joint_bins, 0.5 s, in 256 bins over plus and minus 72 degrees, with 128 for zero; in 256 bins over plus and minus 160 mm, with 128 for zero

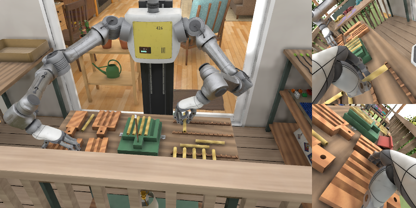R joints 64 48 -51 50 113 -82 -81, 735 -339 830, 0 4 -100, 1 100 4, 104, tips 7 -23 126, 25 128 124, 7 128 125, -11 128 123. L joints 37 42 -19 112 89 -92 -35, 570 185 888, -2 -4 -100, 1 100 -4, 9, tips 16 -37 134, 26 -62 135, 6 -62 135, -11 -46 60. Torso joints 663. Base. Camera 1417 153 1574, -81 -9 -57, -9 100 -3

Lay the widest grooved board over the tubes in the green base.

128 128 128 129 128 129 129 255 128 128 128 128 127 129 128 127 128 128 128 128 141 110 115 124 115 132 143 0 128 128 128 128 128 128 128 128 128 128 128 128 128 128 128 128
